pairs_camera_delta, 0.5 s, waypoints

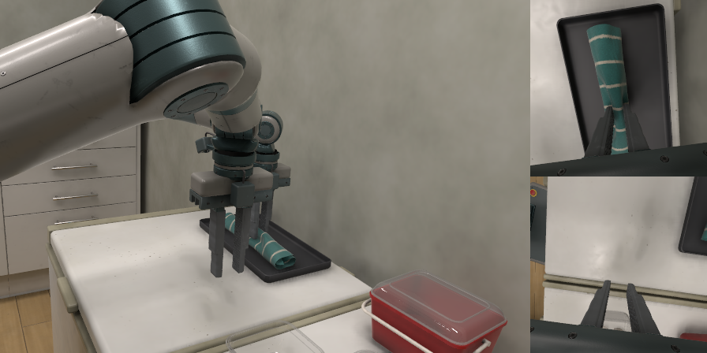R -64 153 792, -8 96 28, 85 -8 53, 30. L -16 136 1131, -8 96 27, 84 -9 54, 18. Base. Camera 483, 8 -96 -28

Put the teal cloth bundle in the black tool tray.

R: position x=+0 y=+0 z=+0 | L: position x=+1 y=+2 z=+2 rotation rx=+0.2 ry=+0.1 rz=-0.2 grip=-9 | base forward=+0 left=+0 turn_left=+0.0
